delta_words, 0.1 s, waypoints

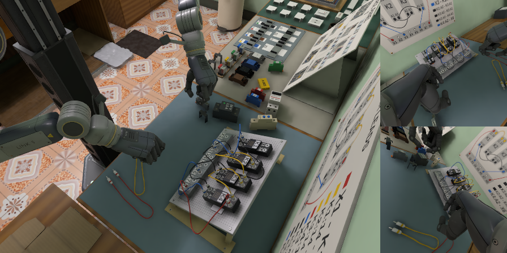R -146 637 367, 11 99 -5, 99 -11 8, 6, tips 18 32 107, 18 63 108, 7 43 74, -10 40 66, -21 39 59. L -15 605 548, -25 94 -25, -61 5 79, 9, tips 18 -30 107, 18 -64 108, 6 -44 74, -10 -40 66, -21 -39 60. Base. Camera 734, -4 80 59, 100 5 0

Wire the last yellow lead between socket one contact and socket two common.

R left 32 down 26 near 6 tipaway 2 ccw 7 tipleft 5 close 1t500500500i501499500m500500500r500500500l500500500 L left 24 up 2 near 2 tipaway 2 ccw 2 tipleft 2 open 1t500501500i500500500m500500500r500499499l500500500 B500500500
